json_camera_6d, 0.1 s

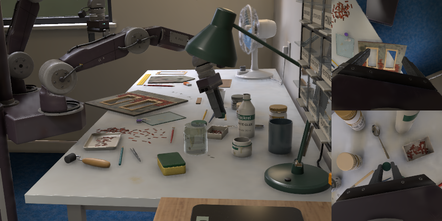R 203 9 1678, 33 94 8, -50 25 -83, 29. L -279 -238 1908, 4 97 26, -60 -19 78, 110. Camera 501, -4 -96 -26
{"right": {"position": [0.203, 0.009, 1.678], "rotation": [0.796, -0.236, -0.557, -0.505, 0.248, -0.827], "gripper": 0.029}, "left": {"position": [-0.279, -0.238, 1.908], "rotation": [-0.800, 0.182, -0.572, -0.599, -0.186, 0.779], "gripper": 0.110}}

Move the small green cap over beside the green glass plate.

{"right": {"position": [0.164, -0.011, 1.681], "rotation": [0.818, -0.247, -0.519, -0.467, 0.239, -0.851], "gripper": 0.000}, "left": {"position": [-0.280, -0.238, 1.908], "rotation": [-0.800, 0.183, -0.571, -0.599, -0.185, 0.779], "gripper": 0.110}}
